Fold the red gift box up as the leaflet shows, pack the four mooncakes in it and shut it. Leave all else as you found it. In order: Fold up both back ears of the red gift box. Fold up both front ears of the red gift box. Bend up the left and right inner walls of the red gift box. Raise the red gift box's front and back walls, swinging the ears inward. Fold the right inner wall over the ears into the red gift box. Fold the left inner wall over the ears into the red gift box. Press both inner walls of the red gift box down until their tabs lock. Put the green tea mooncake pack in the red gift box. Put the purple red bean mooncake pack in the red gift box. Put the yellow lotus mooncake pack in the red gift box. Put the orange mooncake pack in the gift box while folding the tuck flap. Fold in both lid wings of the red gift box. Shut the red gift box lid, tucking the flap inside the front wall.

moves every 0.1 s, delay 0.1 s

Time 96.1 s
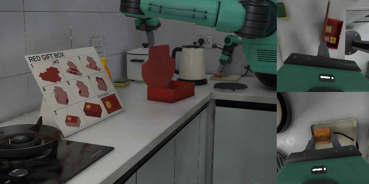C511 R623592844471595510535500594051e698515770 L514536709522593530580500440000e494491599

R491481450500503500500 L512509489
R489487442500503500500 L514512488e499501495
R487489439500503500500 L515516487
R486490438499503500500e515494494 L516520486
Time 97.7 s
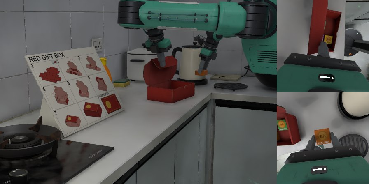C511 R579578754474595516553500585051e680511774 L526560700523593530580500440000e492500593

R463500448500503500500e437506495 L501467492
R464500446499503501500e437507490 L492462493
R465503445499503500500 L481473492
R467504445500503500500 L470490490
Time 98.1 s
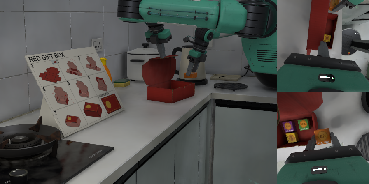C511 R562578731475595517557500582051e652513772 L525547698522593530580500440000e492494590

R475502458 L463503489e498506485
R489500480 L461509487e499505487
L466514486
L473519485
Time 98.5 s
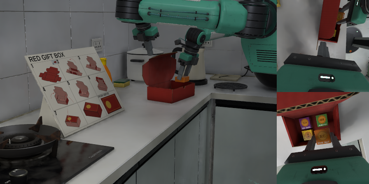C511 R550579714476595519559499581051e632517765 L509547693523593530580500440000e492495583

L482517487
L492509493
L499502498
hold
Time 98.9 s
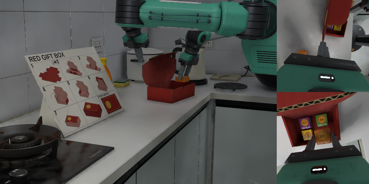C511 R551579714475595518559500581051e632517766 L500553688523593530580500440000e491499578

hold
hold
hold
R501500500 L502498500
hold
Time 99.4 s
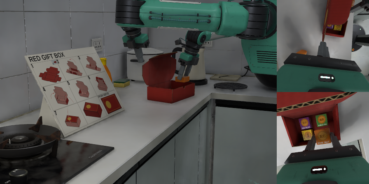C511 R551579714475595518559500581051e632517766 L500554688523593530580500440000e491499578

L502498500
hold
hold
R500515501e499506498
R499531502e499514497
